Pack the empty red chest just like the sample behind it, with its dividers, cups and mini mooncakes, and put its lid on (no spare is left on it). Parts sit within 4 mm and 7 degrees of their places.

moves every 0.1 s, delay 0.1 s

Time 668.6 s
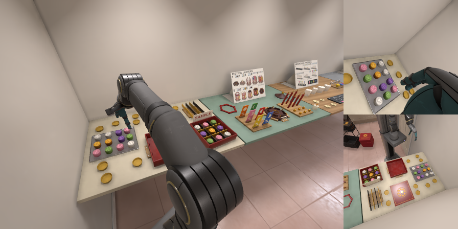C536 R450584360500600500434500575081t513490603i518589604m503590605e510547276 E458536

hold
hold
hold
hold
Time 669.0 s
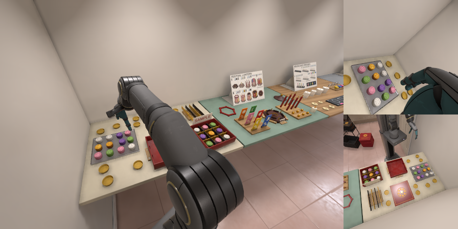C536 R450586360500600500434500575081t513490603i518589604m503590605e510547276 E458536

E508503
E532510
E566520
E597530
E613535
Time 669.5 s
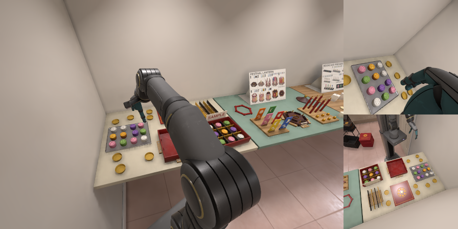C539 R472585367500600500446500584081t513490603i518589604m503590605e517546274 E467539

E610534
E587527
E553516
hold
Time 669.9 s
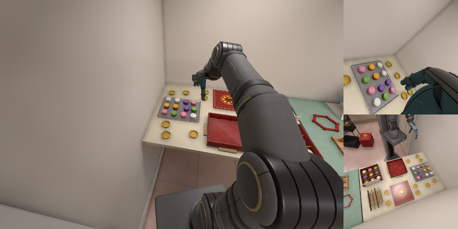C546 R533583367500600500487500599081t513490603i518589604m503590605e535544264 E492547

hold
hold
hold
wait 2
B500499500
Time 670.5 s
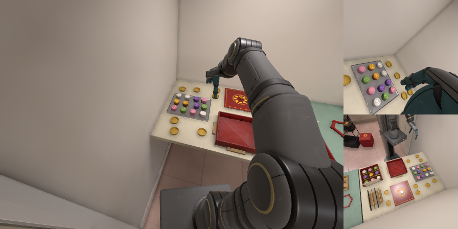C547 R540582365500600500492500600081t513490603i518589604m503590605e536543262 E495548

B502494497
B506486493
B510477488
B513469484
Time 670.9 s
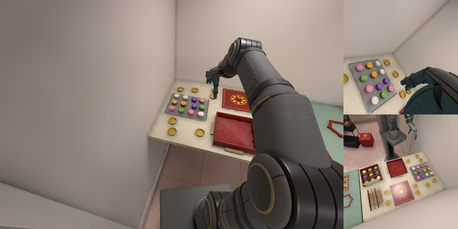C547 R540582366500600500492500600081t513490603i518589604m503590605e536543262 E495548

B516461480
B518454476
B520447473
B523442471
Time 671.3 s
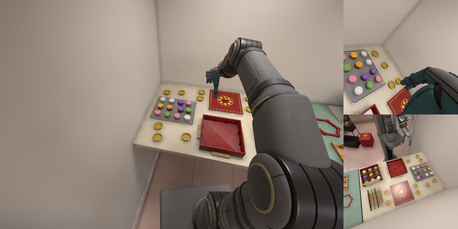C547 R540582365500600500493500600081t513490603i518589604m503590605e537543262 E495548

B524438469
B525436467
B525435467
B526434467
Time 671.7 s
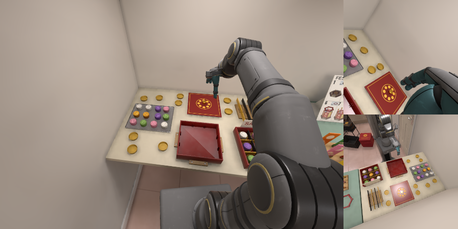C547 R540582365500600500492500600081t513490603i518589604m503590605e536543262 E495548

B525435467
B524438468
B523442470
B521447473
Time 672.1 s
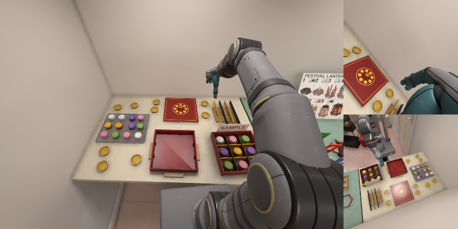C547 R540582365500600500492500600081t513490603i518589604m503590605e536543262 E495548

B519452476
B516459479
B513467483
B510476488
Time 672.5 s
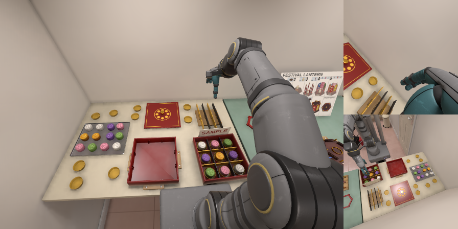C547 R540582365500600500492500600081t513490603i518589604m503590605e536543262 E495548

B507484492
hold
hold
hold
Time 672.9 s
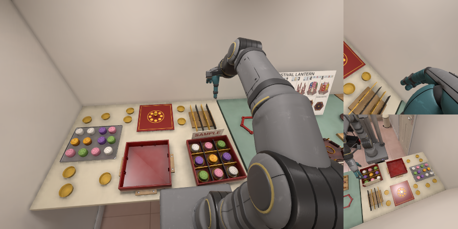C547 R540582365500600500492500600081t513490603i518589604m503590605e536543262 E495548

hold
hold
hold
hold
R502494505500505500500t500505501i500495501m500495500
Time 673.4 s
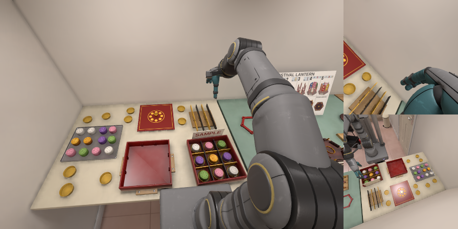C547 R540582365500600500492500600081t513490603i518589604m503590605e536543262 E495548

R504489510501510500500t500510501i500490501m500489500
R507488516501516500500t500511501i500488501m500488500
R508491519502519500500t500512500i500488500m500488500
R509496521502522500500t500511500i500489500m500488500
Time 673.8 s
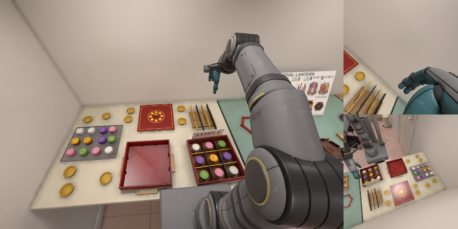C547 R541579369500600501505499600066t513500605i518578606m503579605e536543264 E495548

R509500522502523500500t500511500i500489500m500488500
R509503523502523499500t500513500i500489500m500488500
R509506523502523499500t500511500i500488500m500488500
R509509522502523499500t500510500i500489500m500488500
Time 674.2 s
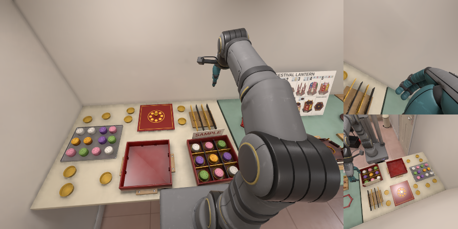C547 R545579377501600503534497594034t513516605i518562606m503562605e536544273 E495548

R509511522502523499500t500509500i500494500m500495500
R509513522502523499500t500503500i500496500m500496500
R509516522502523498500t500504500
R509519522502523498500t500503499i500495499m500497499
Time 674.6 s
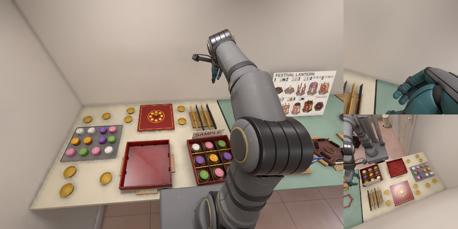C547 R548584384503600504559495581020t513522605i518555606m503555606e536546282 E495548

R509522522502523498500t500502500i500499500m500499500
R509526522502523499500
R510529522502523499500
R509534522501522498500i500501500
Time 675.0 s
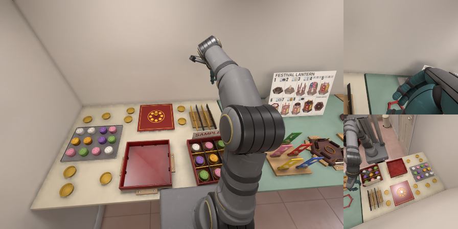C547 R551591391505600505576493564017t513524605i518553606m503554605e535549290 E495548

R509539522501522498500
R509546522501523498500
R509551522501523498500
R508557520501521498500
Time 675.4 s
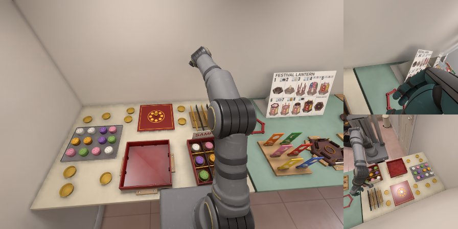C547 R554604398508600504590491542017t513524605i518554606m503554605e532556303 E495548

R507561518501518498500
R507564515501516498500
R506565513501513499500
R505565510501510499500
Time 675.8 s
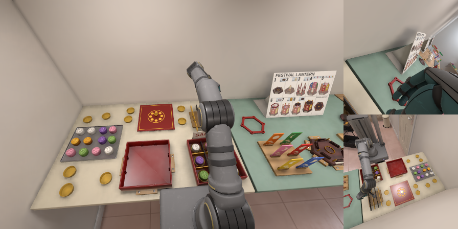C547 R556625404511599502597489521018t513524605i518554606m503554605e530569316 E495548

R503565508501508499500
R502565506500506499500
R502564504500504500500
R502556502500503500500
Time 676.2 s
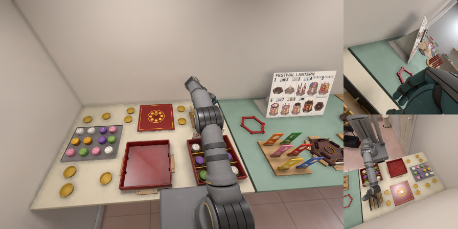C547 R557648407513599501599487511018t513524605i518554606m503554605e529583324 E495548

R502545501
R501527501
R500513500
hold
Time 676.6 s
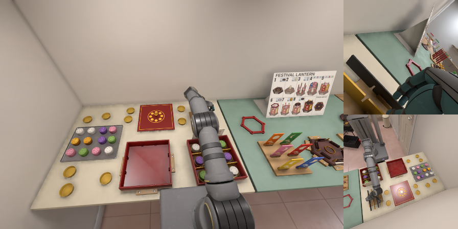C547 R558662407513599501599487509018t513524605i518554606m503554605e528594327 E495548

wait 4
R501499500
hold
hold
R500509499
R499518498
